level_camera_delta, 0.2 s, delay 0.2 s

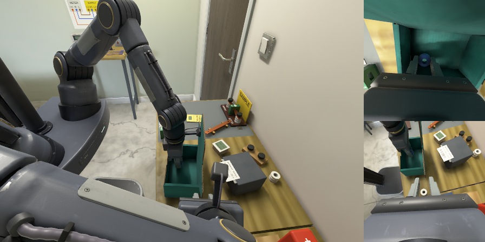R 57 399 187, 3 74 67, 100 1 -6, 24. L -6 538 401, 8 100 0, -4 0 -100, 32. Base. Camera 579, 1 64 77, 100 -1 0

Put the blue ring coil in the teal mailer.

R500500500 L500522500500500500512 B500500500
